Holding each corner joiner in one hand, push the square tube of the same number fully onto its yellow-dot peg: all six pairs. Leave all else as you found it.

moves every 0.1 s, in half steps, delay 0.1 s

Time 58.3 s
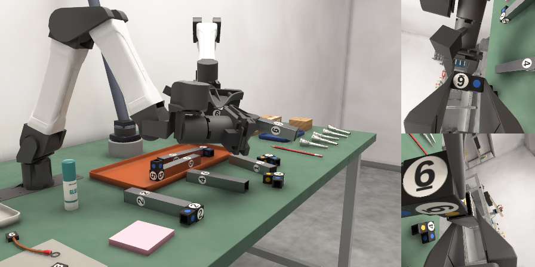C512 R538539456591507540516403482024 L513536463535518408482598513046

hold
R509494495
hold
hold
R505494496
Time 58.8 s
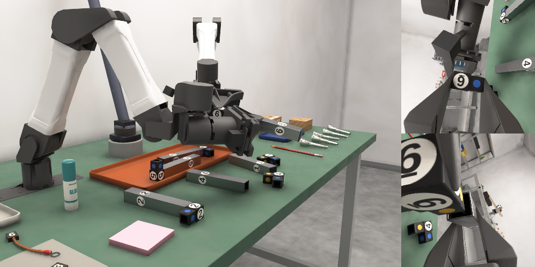C512 R539539455591507540515403483024 L513536463535518408482598513046

hold
R503494497500498497500
R500494503500494497500 L503494500
R496494508502492499500 L503494500497498503500
R495496507502492499500
R498496504
R497492505500494497500
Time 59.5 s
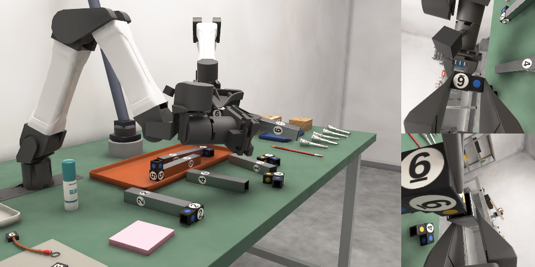C512 R538539456590507543516403483024 L513535463535518408482598512046

R495490507499492496500 L506494501497496503500
R493488514501488494500 L511494501498492501500
R490488519501486494500 L520496502500490500500
R482486525501482494500 L529498504500486500500
R476482530499478493500 L534500506502482499500
R474482532501476492500 L535500505
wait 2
R490488522499488496500 L520494502500488500500
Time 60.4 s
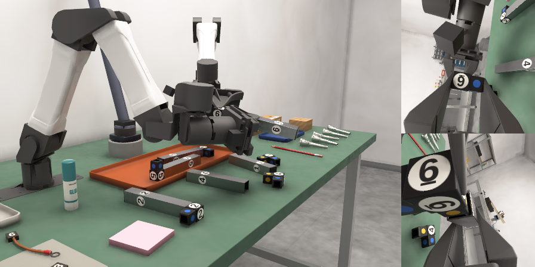C512 R537539458588506547516403483024 L513536464536519409481597512046

R503494513497498497500 L507492499498494501500
R506494513499500498500 L507492499499494498500
R504490515502498499500 L513492500
R500486516502496496500 L520494502499490496500
R495480519502492493500 L524496504501488494500
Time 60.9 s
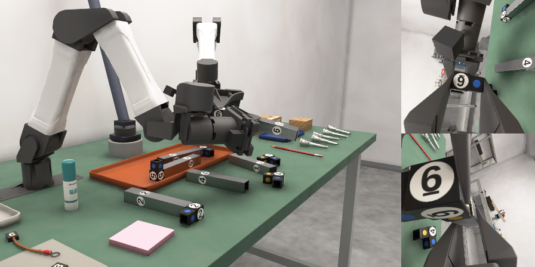C512 R538540459589507545517403483024 L514536464537519409482597513046

R487476531501484492500 L534498506502482493500
R479476541502478490500 L542500507503478495500
R478476542 L545500507
R478476542 L545502507502478496500
R478478542501478492500 L544502505
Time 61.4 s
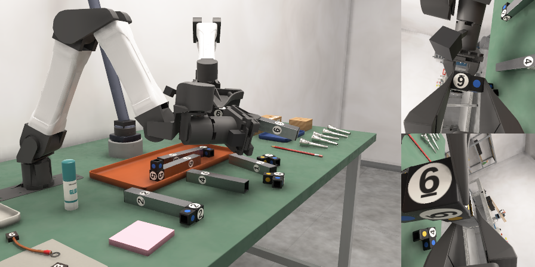C512 R538539460589507546517403482024 L514536464538519409483598513046

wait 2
R499488511499496496500 L531498503502492499500
R515494487500512500500 L522496498500506503500
R520494483499514498500 L519494497500508503500
R510488494 L514494498
R499482511499494493500 L510494499499494498500
R491476523501486492500 L513494500499488498500
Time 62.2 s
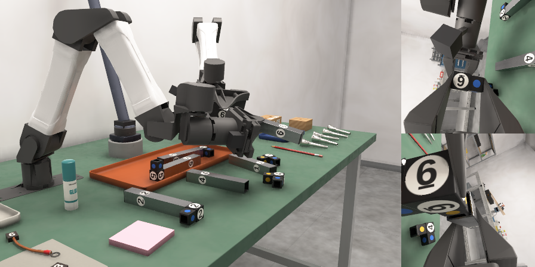C512 R540540457592509539517403481024 L516536464533520408482597514046

R483474533501480489500 L523494502500482497500
R478472539501474489500 L532496504500478497500
R478474539 L532498504500480497500
hold
L534498503500482497500
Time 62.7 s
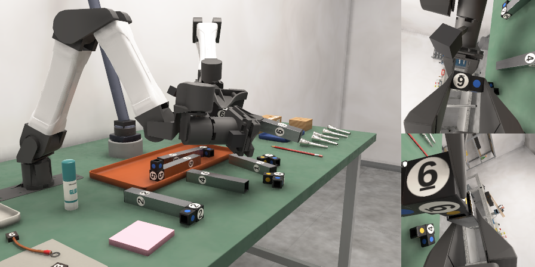C512 R539540458591507541516403481024 L516536464537520409482597514046

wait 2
R488486520501486494500 L517496502498490501500
R498494507497492497500 L502492499498498504500
R498496507499492498500 L497492497497500505500
R495494512 L499492498
R491488518502488496500 L510492499497496500500
R488484520503486495500 L520496502500492497500
R482482528502480493500 L527498504501486494500
R477480538502476493500 L534500506502482496500
R475480539502476493500 L536500506502482496500
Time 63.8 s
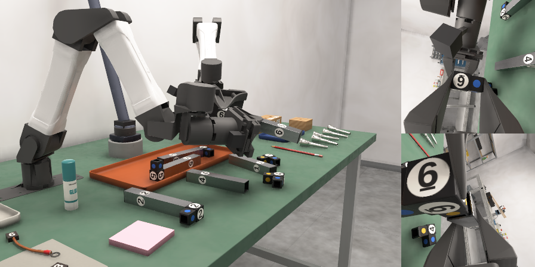C512 R539540458590508543518403482024 L516536464536520409481597514046

R477480538502476493500
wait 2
R490482519502488493500 L517498502500490497500
R504486502501498494500 L500496500500498500500
R509490492501500494500 L497496500498500501500
R514496488500500497500
R515496493
R515496493
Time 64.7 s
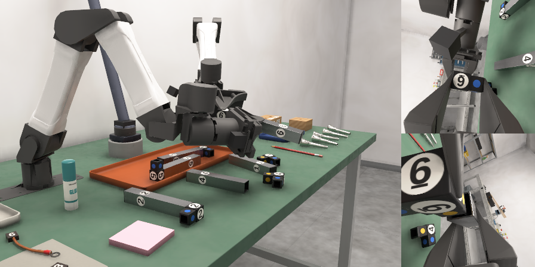C512 R540541457591509541518403481024 L515536464535521409481597515046

hold
R508496494
hold
hold
R501496502502496499500 L504494499497496503500
R497496505502494499500 L507492499
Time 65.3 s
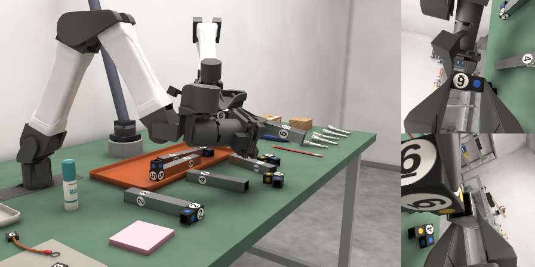C512 R541541456590508542517403481024 L515536464535521409481597515046

R497498505501494502500 L507492499495496504500
R498498501501494502500
R498494504502494499500 L503492497497496503500
R496486508499492493500 L506494498
R493484511501490492500 L513496500498494501500
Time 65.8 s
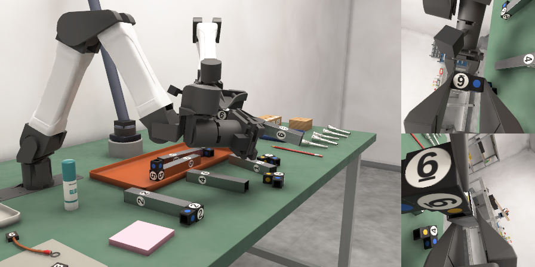C512 R540542458589510546520404481024 L515536464536520409480597514046

R490482516501486492500 L516496500498492501500
R484480524501480492500 L523498502500488500500
R476480530499476490500 L532502504502484499500
R474480532 L535502505
R476480530501476492500
hold
R476480530 L535502505502482499500
hold
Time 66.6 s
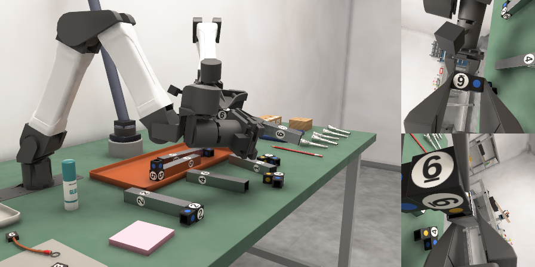C512 R540541459587509548520404481024 L516536464537521409479597514046

hold
R489480525501486492500 L523498502500490497500
R501480520502494493500 L510496499500496497500
R502478522502496493500 L507496499501496494500
R499478521501494492500 L510498499
R495476519501492489500 L517498502502492496500
R494474524501488489500 L524500504502488496500
R487472531501484489500 L535504505503482495500
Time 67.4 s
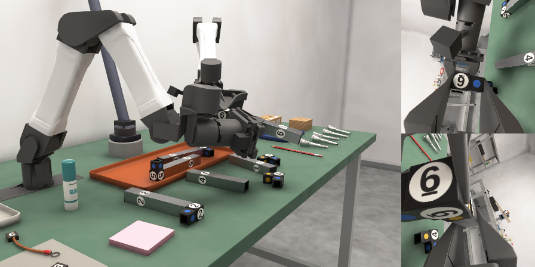C512 R540541460588508547519404481024 L516536464537520409481597514046

R482472538501480489500 L545508507505478493500
R482474541 L546508508505476493500
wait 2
R481474539
R483474535 L542506507
R497478515501492492500 L532502504502486496500
R512482495498504491500 L523498499500494497500
R514482491498508491500 L522496498
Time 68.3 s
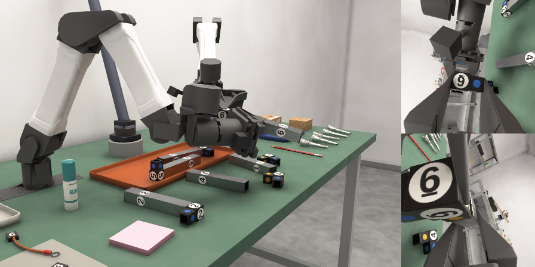C512 R541541460588508546519404481024 L517536464538520410482597514046

R509480498 L520496499
R498478510501494492500 L520498499502492496500
R490478522501486492500 L524498501502490496500
R483476530501480489500 L532500504502484496500
R477474538501476489500 L542502507502480496500
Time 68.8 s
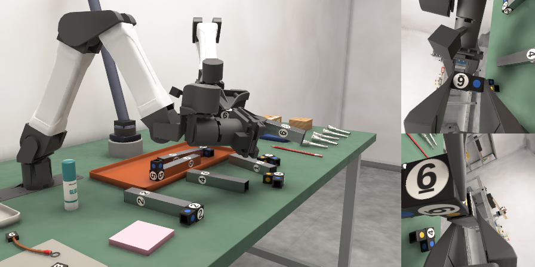C512 R542540459590508544518403481024 L518537464539521410482597515046

R475474539501474489500 L543504508
L543504508
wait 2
R490484522499486493500 L524498504500488500500
R499492508499494496500 L508492501498494501500
R501494507497494497500 L506492501497496503500
R498492510499492496500
R492488515501488494500 L513494503499492498500
R488482520502486493500 L519496505500490497500
R480480529502480493500 L531500506502484496500
R474480535502476493500 L539502506503482495500
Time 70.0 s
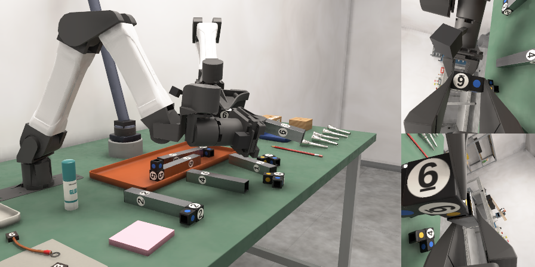C512 R541540459589507545517403481024 L518537464538521410482597515046

R474480535 L540502508503480495500
R474480535502476493500
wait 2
R488482517502488493500 L518498503500490497500
R501486502501498494500 L500494500500498500500
R508492494501500494500 L497494500498500501500
R514496491500500497500
R515496493
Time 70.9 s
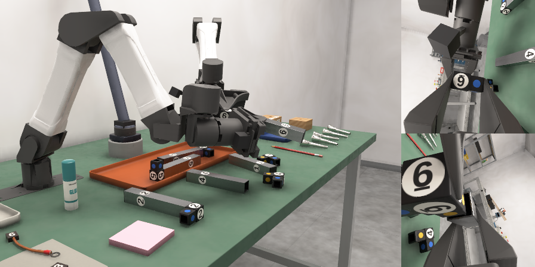C512 R542541458590507544517403481024 L517537464537521410482597515046

R515494493
hold
R508496494
hold
hold
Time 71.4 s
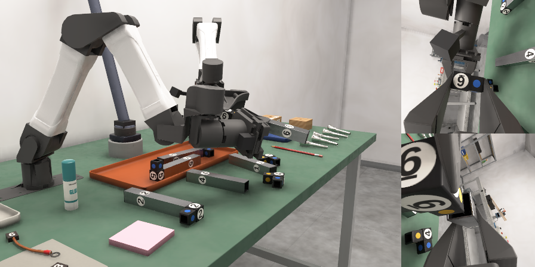C512 R544541457590507544517403481024 L517537464537521410482597515046

hold
R503492510500496497500 L504492499497496500500
R501490520500494497500 L507492499
R501490517500494497500 L507492499497496500500
R501492517 L504490499497496500500
L507492499
hold
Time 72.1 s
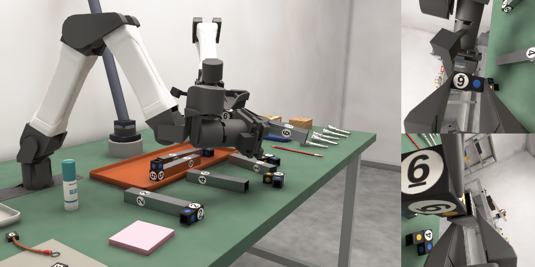C512 R543541459589507545517403481024 L518537465539521410482597515046

R501490507500496497500
hold
R502492506
hold
L502492499497498500500
R504490505 L504492499497496500500
R503488503500498497500 L508492501
L506492501497496500500
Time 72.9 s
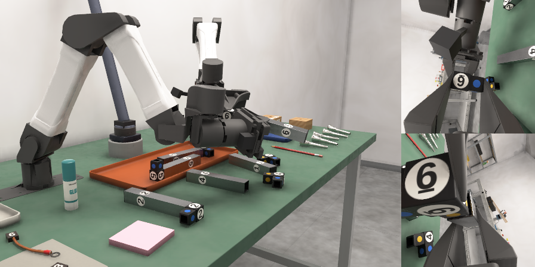C512 R543541460589507546517403481024 L519537465541521411482597515046

L503492500
R501490507
R499488508500496497500
R498490510502494496500 L502492499
R496490511502492496500 L504492499
R493488516501490494500 L508494501499496498500
R490488522501486494500 L514496501499492498500
R490488522 L514496501
hold
hold
R493488516500490497500 L508494501499494498500
R495490512500492497500 L506494501499496498500
R496490511
R495490512500492497500 L508494501497496500500
hold
R496492511502492499500
R495492512
R493492514502490499500
R490490516500488497500 L508494501499494498500
R487486522501484494500 L513496503499492498500
R483482527502482493500 L521496503499488498500
R480480529501480492500 L524498504500488497500
R479478531 L524498504
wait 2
R495484512501492494500 L511496501500494500500
R507486496499504496500 L499494498498498501500
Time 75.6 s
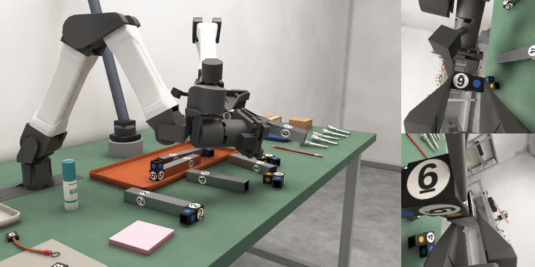C512 R543541460588507547518404481024 L519537465541521411482597515046

R510488494499506496500 L497494497498500501500
hold
hold
R502488506500496497500
L499494498
R501490507500496497500
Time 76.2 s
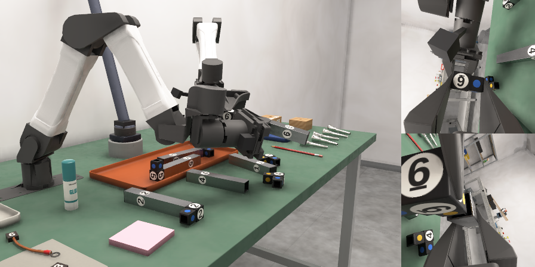C512 R544541459589508545518404481024 L518537465541522411482597515046

R499490506500496497500
hold
R501490507
hold
R501492504
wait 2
R499492506502496499500
R499494506
hold
R499494506502496499500
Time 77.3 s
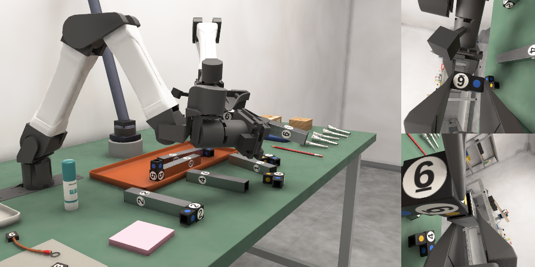C512 R543541460588508546519404481024 L518537465541522411482597515046

R498494507503494500500
R495494509
R495494512502492499500
R493492511502492499500
R490492513502490499500
R490490516502488499500 L502494499
R490490516
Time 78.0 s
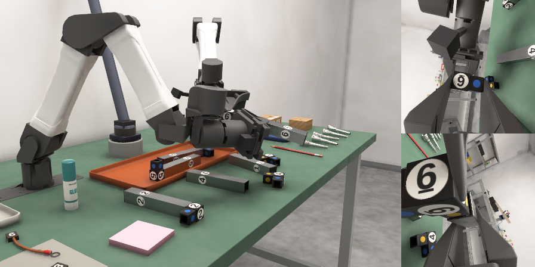C512 R543541460588508548520404481024 L518537465541522411482597515046

hold
hold
R490482519501488494500 L515498503500490500500
R488474526499486490500 L529500507502484499500
R482472531501482489500 L536504509502480499500
R477470538501478489500 L543506511503476497500
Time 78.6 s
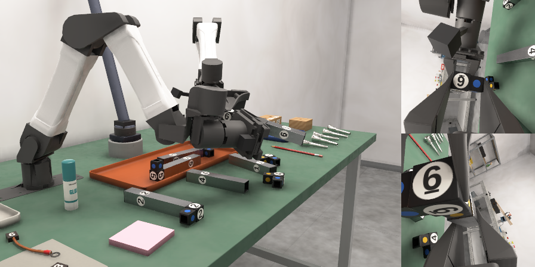C512 R542542461587509549521404481024 L519537465541522412482597515046

R472468541500474487500 L550508513504474499500
R469470544500472487500 L551510515504474499500
R469470544500472487500 L550512513
R468470543500472487500
L547512513
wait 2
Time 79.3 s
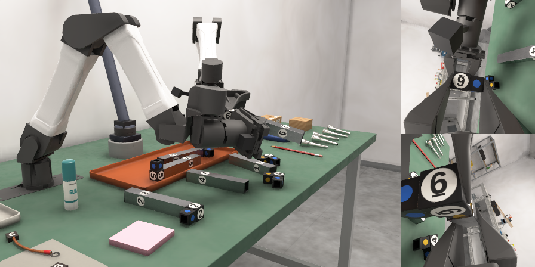C512 R541541462585508552521404480024 L520537465543522412480597514046

R455462561500466484500 L570520522509464495500
R438452578502456483500 L597528531514452491500
R410450598503440485500 L623536548518438487500
R381448617503424485500 L649544563524426485500
R354444634501410479500 L676550580529410481500
R332440645499400474500 L696556594533400477500
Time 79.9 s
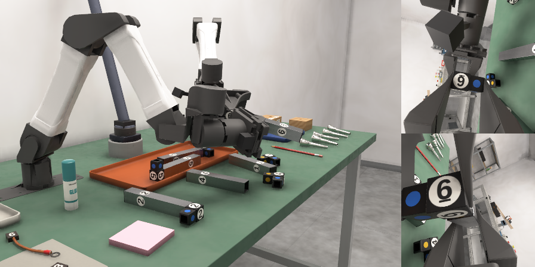C512 R541540464584506554520404480024 L522538466546523414480597515046

R332438645498402473500 L700556596533398477500
R338440640497406474500 L697554596532398476500
R335444643499402480500
R340448639503402485500 L689550590530404477500
R389466601502428490500 L635534559520432486500
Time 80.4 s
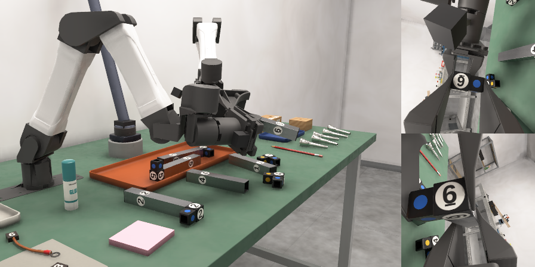C512 R538539465585505552518404481024 L521538466546523414480597515046

R441484554502462496500 L570514525508466494500
R481496508503490500500 L510494502499496498500
R508504472503512503500 L460476489491518502500
R513504466503514503500 L450474487491522505500
R511504470501512502500 L454476489
R509502474
hold
R509500477 L464478491493516504500
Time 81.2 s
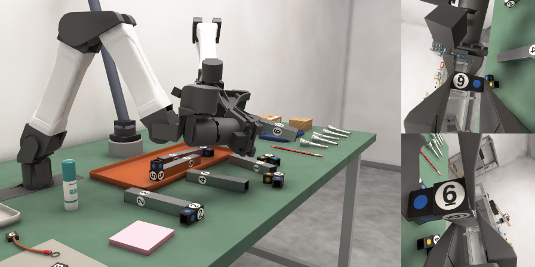C512 R539541462587507549519404480024 L519537465541522412480597515046

R505492488500506497500 L482488494497508503500
R500482500501500494500 L497498497500500500517
R498482501499500493500 L502500499500498500500
hold
R500482497
R500480497 L496500498501502502500
R501474489494504492500 L498504507503502500500
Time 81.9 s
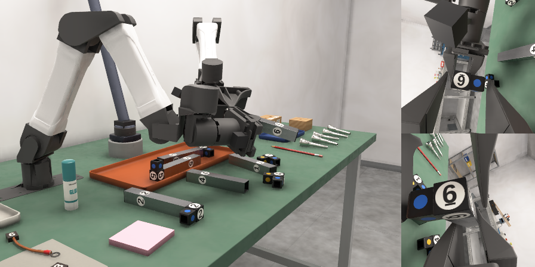C512 R539540462587507549519404480024 L519537465543522412480597515063

R501470479486506493500 L501508517504502499500
R494472468472508497500 L507504530504502499500
R486478462460508502500 L518504537507502496500
R473484455448506509500 L527502527516504492500
R461492450441504513500 L533504509525504487500
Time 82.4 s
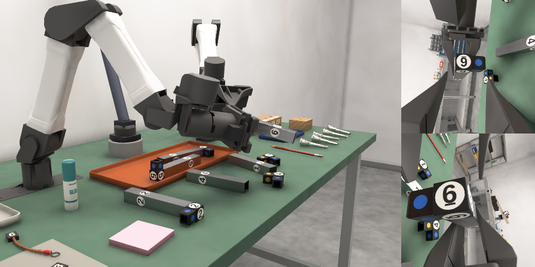C512 R536541457588520544524403498024 L521537470542524412482597518063

R453498443433504517500 L538518489541506481500
R447504440427504519500 L542524473552508478500
R443510444421500521500 L547532463560508476500
R438520448420498523500 L550536461565508475500
R432534440417500525500 L553538464566508473500
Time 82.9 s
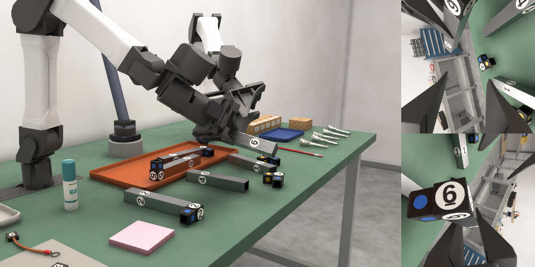C512 R523548446579557521543423548024 L530544466543549424499584554063

R428546435418500527500 L553538464565508475500
R429552434418500527500 L549540462566510473500
R433558436422500526500 L544540459566512473500
R441564445432500525500 L545542457566512473500
R453568456445500522500 L545542460565512475500
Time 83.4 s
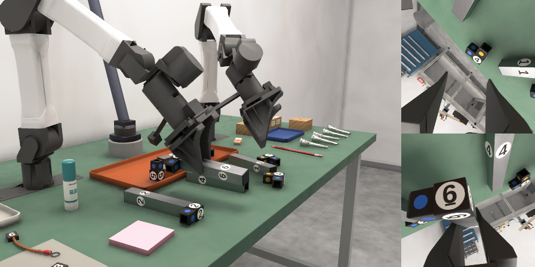C512 R506562431562575477556478580024 L541552456551572452519545587063

R476558471463500512500 L537540466559512477500
R495550481480500504500 L529534476553510479500
R503536485 L518526485540508485500
R504526486 L512518490528506490500
R504514492499500498500 L506512495
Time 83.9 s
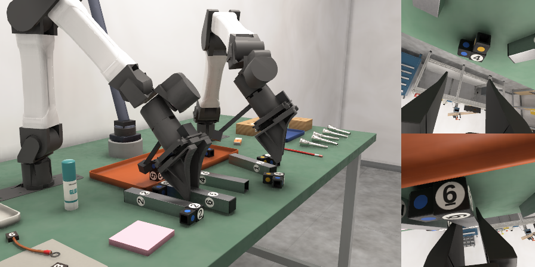C512 R501574425556574461557500582024 L549559450560577477529506595063

hold
hold
hold
R501506494500500500515 L500504500
R502502496 L501502502502500499500
R506488498500500497500 L506500508500500500500
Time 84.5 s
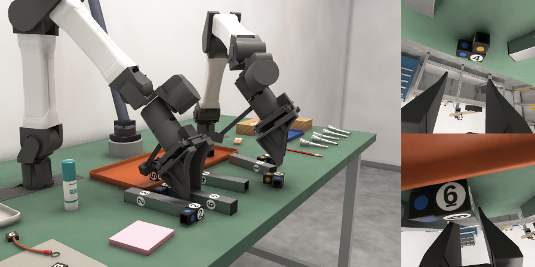C512 R502574424556573461557500582039 L550559449560577480530502596063

R510470499499500496500 L515496518
R513450503501500494500 L528496537
R518432509 L544492552
R527430519500498497500 L555488563
R535442533501498502500 L558488566
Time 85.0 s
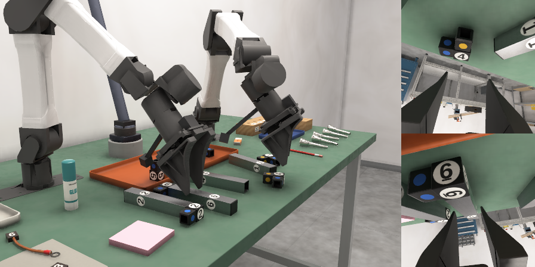C512 R504566426556573462556499583039 L557560458560578481529501596063

R552456553502496506500 L547490560496500498500
R566474570504496507500 L533494548
R568492579505494509500 L519496529
R561502577505496509500 L510496515
R546504558502498509500
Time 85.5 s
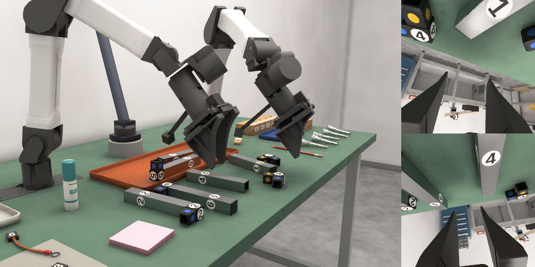C512 R516560439555576467553499585039 L564560467561577480529501596063

R533502540501498504500
R517502520500500503500
hold
hold
hold
